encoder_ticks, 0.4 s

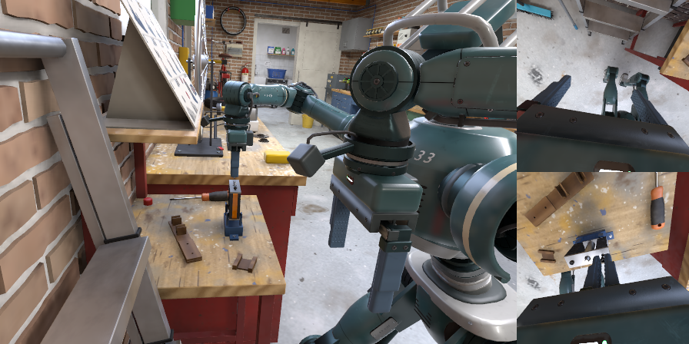R joints 119 57 -107 107 -73 94 -131, 425 -271 158, 0 -1 -100, -1 -100 1, 8. L joints -11 126 35 123 -50 86 -133, 320 266 227, 0 0 -100, 0 -100 0, 110. Torso joints 303. Base. Camera 491 575 444, -15 -94 -32, -99 13 6
3404,2701,835,3269,1218,3115,555,8,1921,3480,2445,3450,1480,3028,530,110,303,0,0,2048

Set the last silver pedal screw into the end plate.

3402,2704,836,3270,1215,3110,547,0,1921,3480,2445,3450,1481,3028,530,110,303,0,0,2048
